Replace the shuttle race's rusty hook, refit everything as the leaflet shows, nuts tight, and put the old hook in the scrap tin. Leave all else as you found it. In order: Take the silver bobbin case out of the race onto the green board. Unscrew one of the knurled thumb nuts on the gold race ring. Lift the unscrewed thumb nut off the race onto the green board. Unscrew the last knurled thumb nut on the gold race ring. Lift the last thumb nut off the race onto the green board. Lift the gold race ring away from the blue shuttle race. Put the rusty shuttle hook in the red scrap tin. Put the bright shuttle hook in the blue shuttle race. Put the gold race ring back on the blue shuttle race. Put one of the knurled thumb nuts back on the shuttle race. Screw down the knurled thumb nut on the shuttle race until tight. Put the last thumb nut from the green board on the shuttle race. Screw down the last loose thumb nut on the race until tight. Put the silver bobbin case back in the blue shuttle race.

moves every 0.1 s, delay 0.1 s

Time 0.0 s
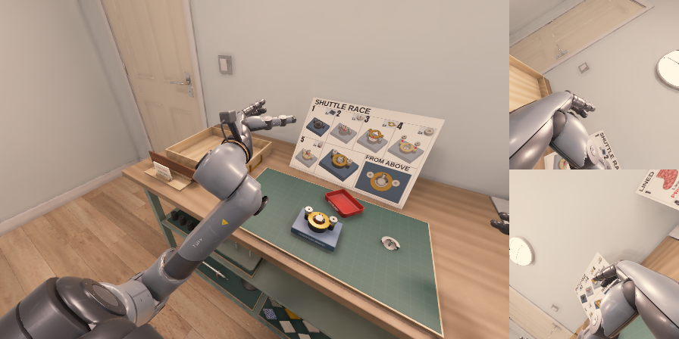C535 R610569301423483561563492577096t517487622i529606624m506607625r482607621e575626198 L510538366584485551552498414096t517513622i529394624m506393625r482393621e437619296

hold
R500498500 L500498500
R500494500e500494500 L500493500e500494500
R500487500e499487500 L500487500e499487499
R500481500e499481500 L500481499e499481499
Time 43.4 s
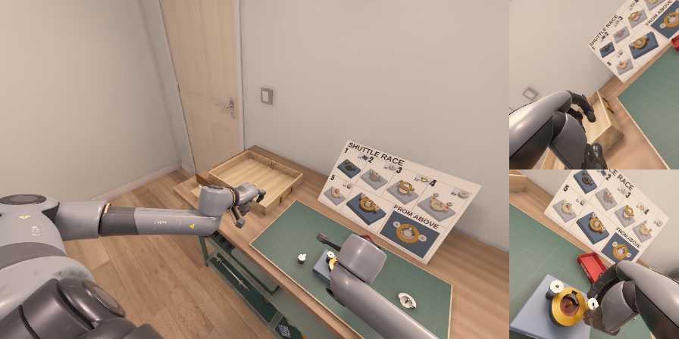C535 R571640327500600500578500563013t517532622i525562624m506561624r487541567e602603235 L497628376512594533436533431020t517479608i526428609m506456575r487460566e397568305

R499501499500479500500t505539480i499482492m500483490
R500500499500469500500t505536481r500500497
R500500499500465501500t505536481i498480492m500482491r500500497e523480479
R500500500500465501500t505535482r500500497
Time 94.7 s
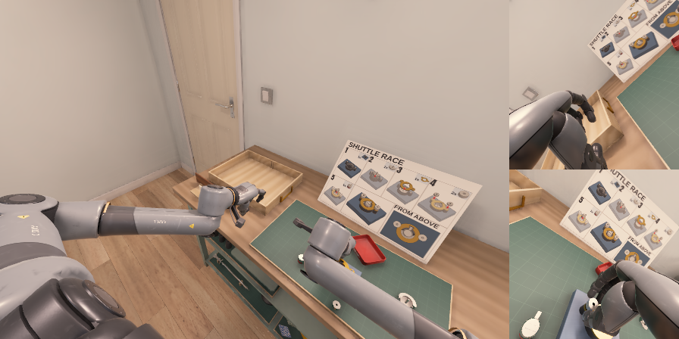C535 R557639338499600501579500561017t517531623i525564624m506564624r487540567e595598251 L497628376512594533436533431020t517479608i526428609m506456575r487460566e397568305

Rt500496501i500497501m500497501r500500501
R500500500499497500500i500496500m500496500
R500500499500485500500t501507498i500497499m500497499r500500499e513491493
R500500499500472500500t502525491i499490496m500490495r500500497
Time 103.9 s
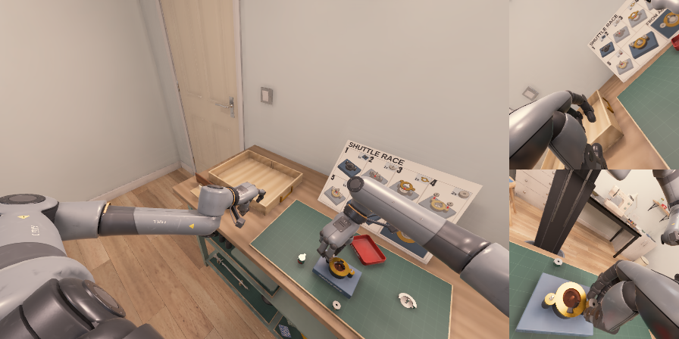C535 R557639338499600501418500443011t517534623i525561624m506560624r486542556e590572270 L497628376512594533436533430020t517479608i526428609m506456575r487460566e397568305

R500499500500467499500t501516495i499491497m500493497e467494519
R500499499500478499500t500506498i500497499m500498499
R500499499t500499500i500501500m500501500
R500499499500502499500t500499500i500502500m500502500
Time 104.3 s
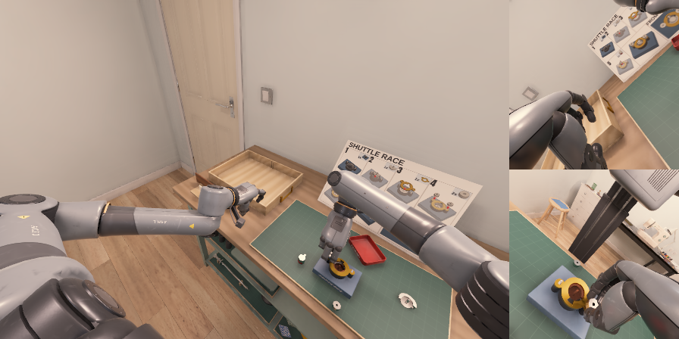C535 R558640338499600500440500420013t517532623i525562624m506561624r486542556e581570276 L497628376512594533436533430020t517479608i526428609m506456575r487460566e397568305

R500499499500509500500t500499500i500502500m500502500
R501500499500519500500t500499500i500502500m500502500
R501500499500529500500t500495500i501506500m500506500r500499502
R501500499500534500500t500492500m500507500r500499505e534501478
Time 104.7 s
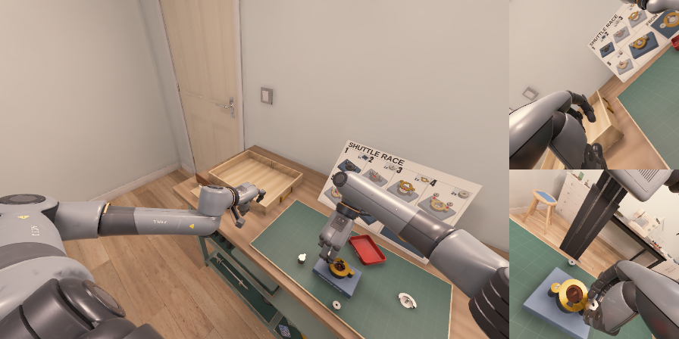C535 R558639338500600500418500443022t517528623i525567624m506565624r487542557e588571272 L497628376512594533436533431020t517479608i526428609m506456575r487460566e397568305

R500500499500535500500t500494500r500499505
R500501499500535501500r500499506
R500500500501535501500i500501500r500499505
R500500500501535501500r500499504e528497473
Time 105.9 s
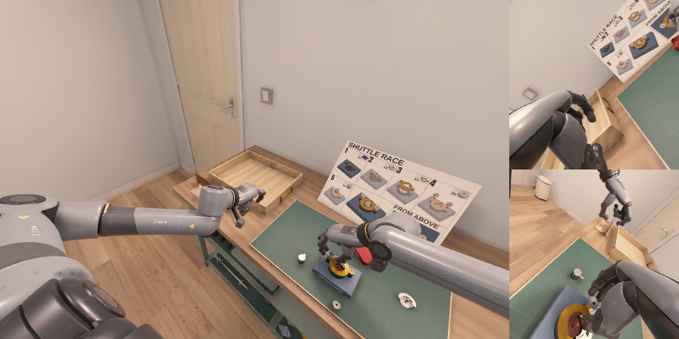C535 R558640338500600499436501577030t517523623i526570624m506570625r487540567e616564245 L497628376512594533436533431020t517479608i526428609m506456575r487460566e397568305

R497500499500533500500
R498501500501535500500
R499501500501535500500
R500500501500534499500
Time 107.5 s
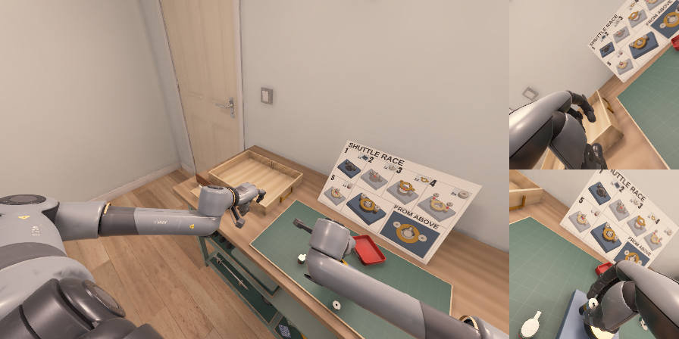C535 R557640338500600501579500562016t517531624i525563625m506562624r487540567e599590254 L497628376512594533436533431020t517479608i526428609m506456575r487460566e397568305

Rt502519493i499490496m500491496r500500497
R500500500500498500500t503527489i499485495m500487495
R500500499500486500500t503527489m500488495r500500497
R501500499500473500500r500500497
R500500499500466501500i499485495r500500497
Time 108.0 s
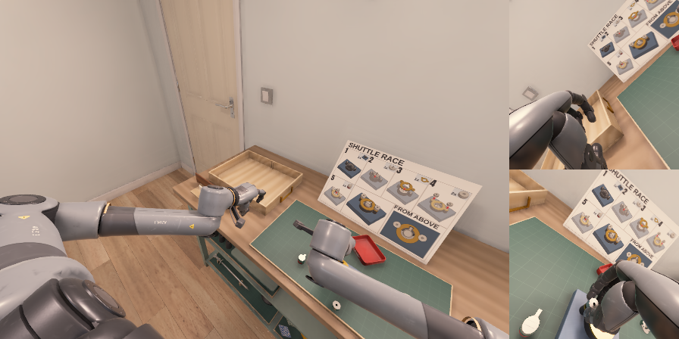C535 R557640338500600500565500576011t517534623i525561624m506560624r487541563e604588251 L497628376512594533436533431020t517479608i526428609m506456575r487460566e397568305

R500500498500464501500t504528488i499485494m500487494r500500497e523483481
R500500498500465501500r500500497
R500500498500465501500t503526489m500488494
R500499498500464501500t503523491i499486495m500489495r500501497
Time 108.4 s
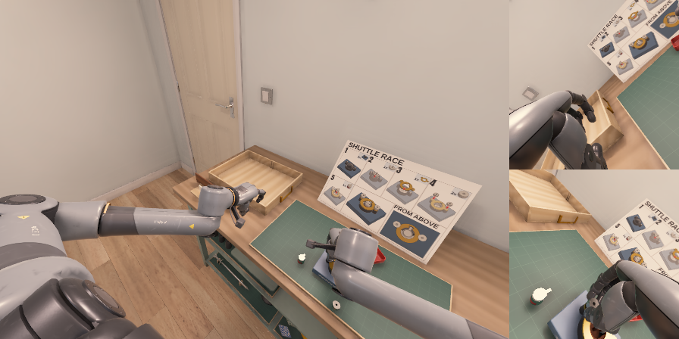C535 R557639338500600500525500597010t517534623i525561624m506560624r487541559e612581243 L497628376512594533436533430020t517479608i526428609m506456575r487460566e397568305

R500499498500464501500t503522492i499487496m500490496e512479492
R500499498500465501500t503521492
R500499498500465501500t503520493i499488496r500501499
R500500499500465500500t502518494m500490496
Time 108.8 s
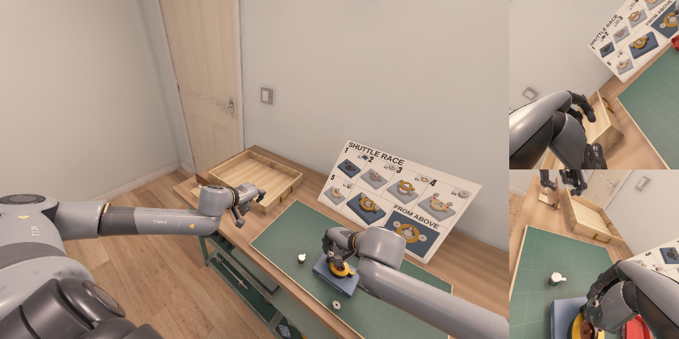C535 R557639338500600500472500596011t517534623i525562625m506561624r487542557e616572241 L497628376512594533436533430020t517479608i526428609m506456575r487460566e397568305

R500500499501465500500t502516494i499489496m500491496
R501499499501466500500t502515494i499490496m500492496r500501500
R502499500500466500500t502514495
R501499500499465500500t502515494
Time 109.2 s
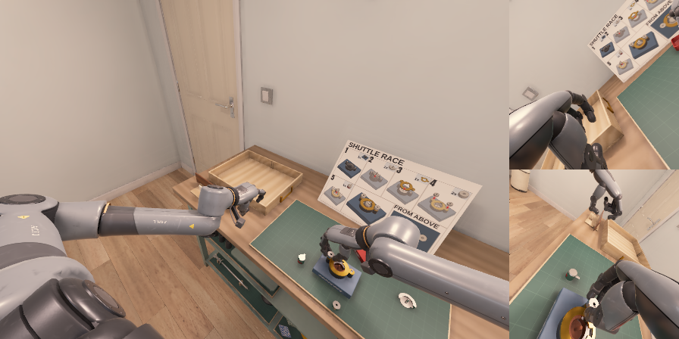C535 R558640338500600501428500570011t517534623i525562625m506561624r486543556e615562247 L497628376512594533436533431020t517479608i526428609m506456575r487460566e397568305

R501499500500465500500t502521492i499486495m500489495
R500499500500464500500t503525489i499485494m500487494
R500499500500464500500t503527488i499484494
R500499500500464500500m500486493e478509526
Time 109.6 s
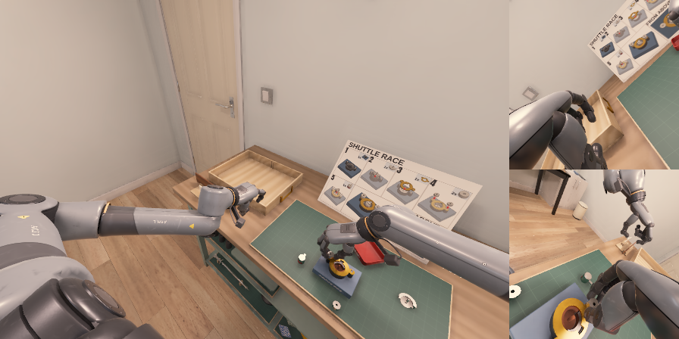C535 R557639338500600501403500524010t517534622i525561624m506561624r486543557e609568255 L497628376512594533436533430020t517479608i526428609m506456575r487460566e397568305

R500499500500465499500
R499499500500465499500t503526489m500486494
R499499500500465499500t503525490i499486495m500487494
R500499500500465499500t503524490i499487495m500488494e468498528
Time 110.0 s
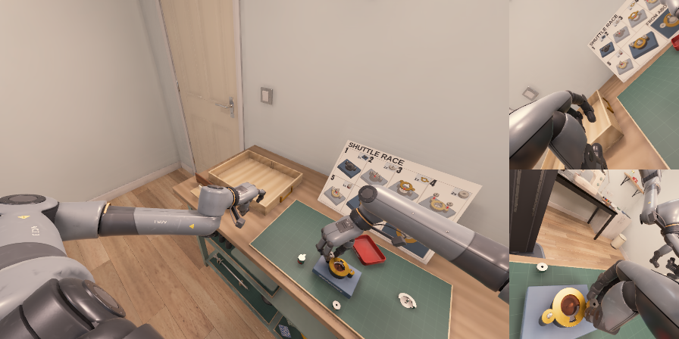C535 R557640338499600501406500466010t517534623i525560624m506560624r486543557e597571265 L497628376512594533436533430020t517479608i526428609m506456575r487460566e397568305

R500499500500465499500t503523491i499488496m500489495
R499499500500465499500t503521492i499489496
R499499500500467499500t502514495i499492497m500493497
R499499500500478499500t500505499i500497499m500498499
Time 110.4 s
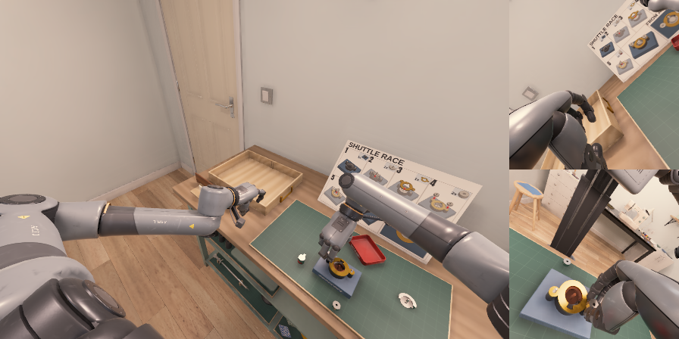C535 R557640338499600500430499428011t517533623i525560624m506560624r486543557e583570275 L497628376512594533436533430020t517479608i526428609m506456575r487460566e397568305

Rt499500500i500501500m500501500
R500499499500501499500t499500500i500501500m500502500
R500499500500508499500t499500499i500502500m500502500
R500500500500520500500t500499499i500502500m500503500e519498491
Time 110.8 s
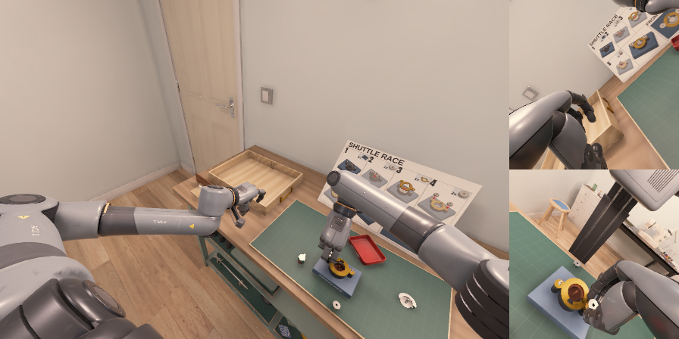C535 R557639338500600500438500421015t517531623i525562624m506562624r486543557e582570275 L497628376512594533436533431020t517479608i526428609m506456575r487460566e397568305

R500500499500530500500t500495499i501506500m500506500r500499501
R501500499500534500500t500492500i501508500m500507500r500499505
R501500499501535500500t500494501i501506501m500505501
R501500499501535501500t500497501r500499505e533500475
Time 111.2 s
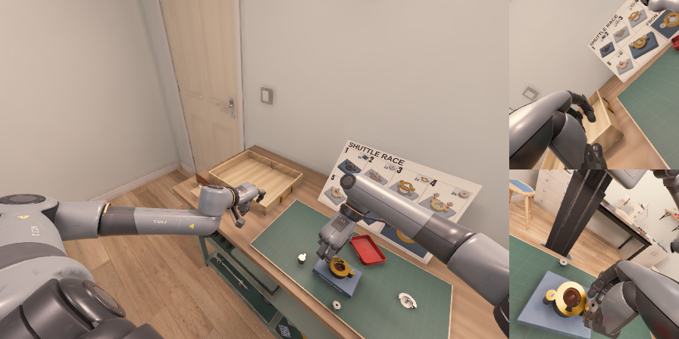C535 R557639338500600500411500454027t517525623i526569624m506568624r487542559e595570267 L497628376512594533436533431020t517479608i526428609m506456575r487460566e397568305

R501500499500535501500r500499505
R500500499500535501500
R500500499500535501500i500500499r500499503e525493474
R501500499501534500500r500499502
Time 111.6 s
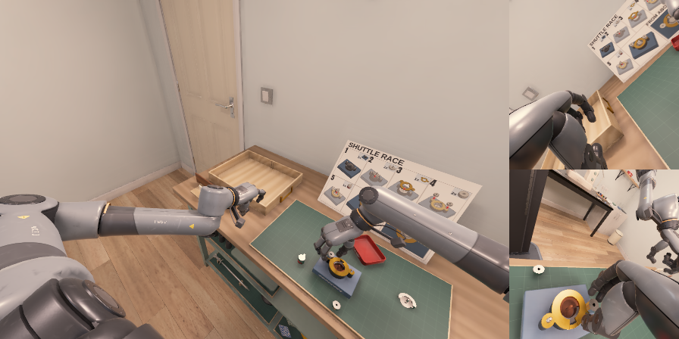C535 R557639338500600500400500504030t517523624i526570625m506570625r487541565e607568257 L497628376512594533436533431020t517479608i526428609m506456575r487460566e397568305

R500499500501534500500m500501500
R500500500501535500500
R500499500500535501500e513481484
R500500499500534501500
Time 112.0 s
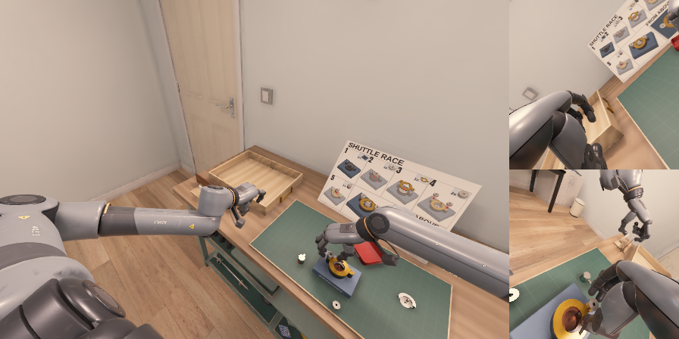C535 R558640338500600500419501558031t517523624i526570624m506570625r487540567e614562249 L497628376512594533436533431020t517479608i526428609m506456575r487460566e397568305

R499500499500533500500e508503485
R497500498500533500500
R498501499500534500500
R499500500501534500500
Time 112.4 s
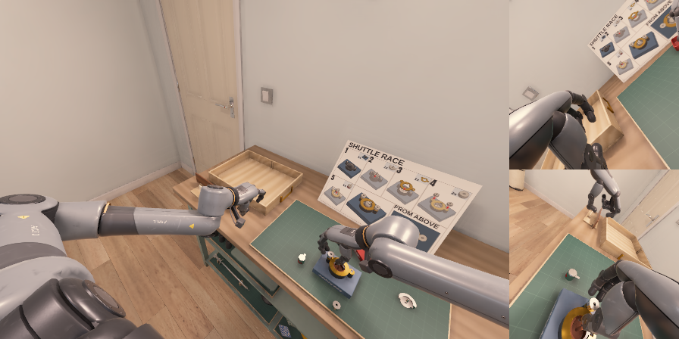C535 R557639338500600499457501590031t517523624i526570624m506571625r487540567e616567243 L497628376512594533436533431020t517479608i526428609m506456575r487460566e397568305

R499500500501534500500
R500501501500535500500
R499501501500535499500
R500501501500535499500
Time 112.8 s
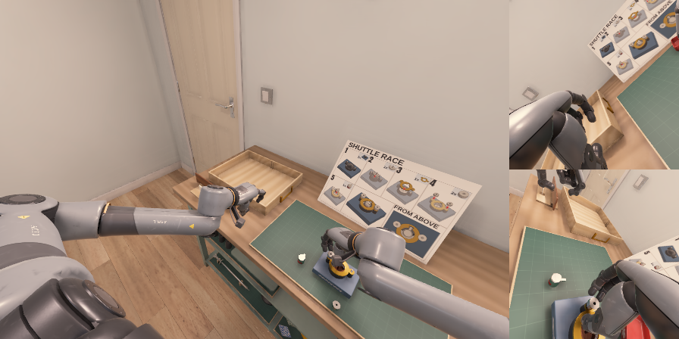C535 R557639338499600500500500600031t517523624i526570624m506571625r487540567e614578243 L497628376512594533436533431020t517479608i526428609m506456575r487460566e397568305

R500500501500534499500e485516515
R501501501499534499500
R500501501499535499500
R500501501499535499500e478514520
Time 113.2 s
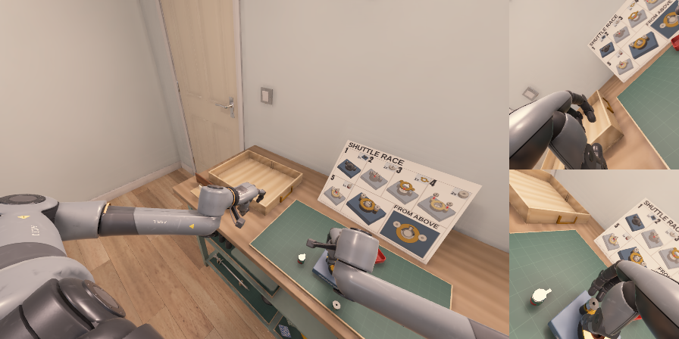C535 R557639338499600501555500584031t517523624i526570624m506571625r487540567e607585249 L497628376512594533436533431020t517479608i526428609m506456575r487460566e397568305

R500500500499533499500t500503500i500499500m500497500e480505522
R500500500499521499500t500509500i499493500m500491500
R500500500499509499500t500505500i499494501m500495500
Rt501511497i500495499m500495498r500500499
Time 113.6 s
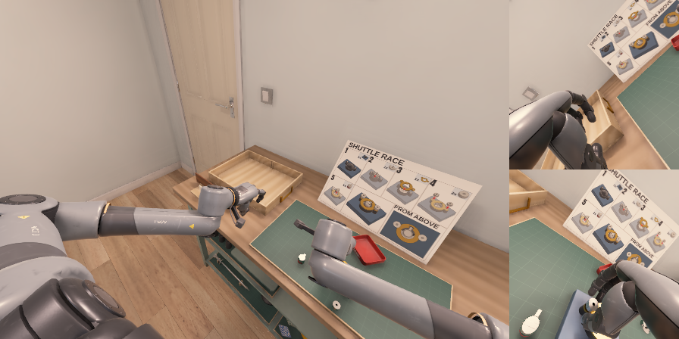C535 R557639338499600500579500562019t517529624i525566625m506564625r487540567e601587255 L497628376512594533436533430020t517479608i526428609m506456575r487460566e397568305

Rt500501500i500499500m500497500r500501500
R500500499500500500500i500495500m500496500
Rt501512496i499492498m500494497r500500499
R500501500500498500500t503527489i499485495m500488494r500500497
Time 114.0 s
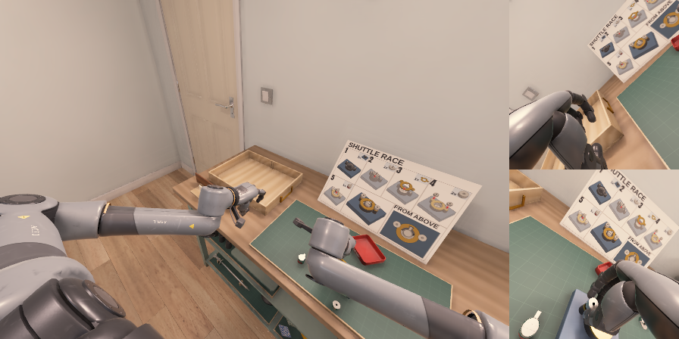C535 R557639338500600500579500561015t517531623i525563625m506562625r487541566e601587255 L497628376512594533436533431020t517479608i526428609m506456575r487460566e397568305

R500501499500486500500t503523491i499489495m500491495
R500499499500472500500t504525489i499487495m500490495r500500497
R500499499500466500500t504525489i499486495m500489495r500500497e523484481
R500499499500465501500t504528487i499483494m500487494
